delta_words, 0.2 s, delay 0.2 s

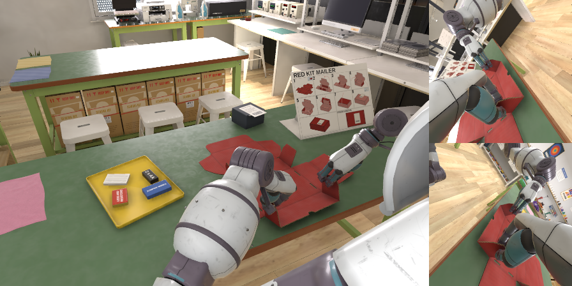R 377 616 758, -17 93 31, -88 0 -47, 0, tips 21 48 152, 29 66 154, 6 66 154. L 160 617 650, -16 94 30, -89 0 -46, 0, tips 21 -48 153, 28 -66 153, 6 -65 154. Base. Camera 685, 0 53 85, 100 1 0

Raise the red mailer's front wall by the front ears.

R left 11 away 18 tipnear 16 tipright 8t504528488i499482492m500491495 L left 10 up 1 away 19 tipnear 16 tipright 8t504470487i501517492m501511495 B500500500
